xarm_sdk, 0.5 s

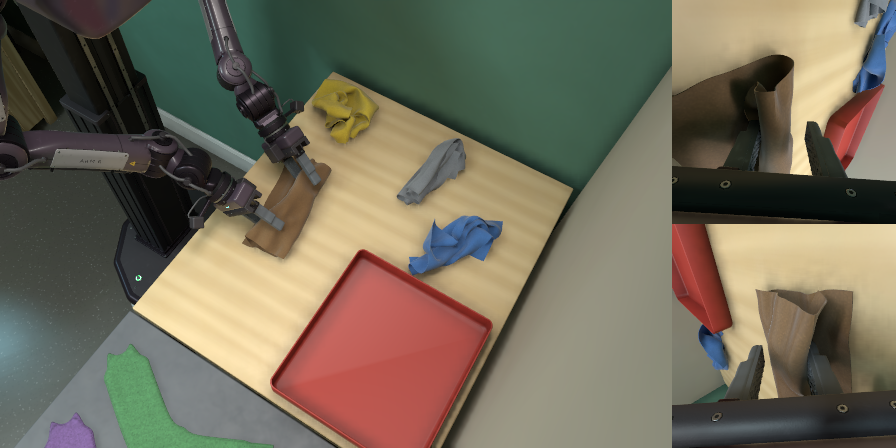R 375 -47 832, 76 17 -63, -64 0 -77, 38. L 379 90 833, 76 -17 -63, 64 -1 77, 41. Base. Camera 799 -510 1957, -24 42 -88, 85 53 2
right.set_servo_cartesian([375.3, -46.9, 831.9, -129.3, 6.4, -82.5])
right.set_gripper_position(295)
left.set_servo_cartesian([378.6, 90.5, 833.1, 129.2, 6.0, 82.0])
left.set_gripper_position(317)
base.move(0.0, 0.0, 0.0)

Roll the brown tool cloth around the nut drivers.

right.set_servo_cartesian([383.1, -47.1, 831.0, -137.5, 7.1, -83.2])
right.set_gripper_position(419)
left.set_servo_cartesian([384.6, 90.8, 830.8, 137.3, 7.2, 83.1])
left.set_gripper_position(409)
base.move(-0.1, -0.1, 0.0)
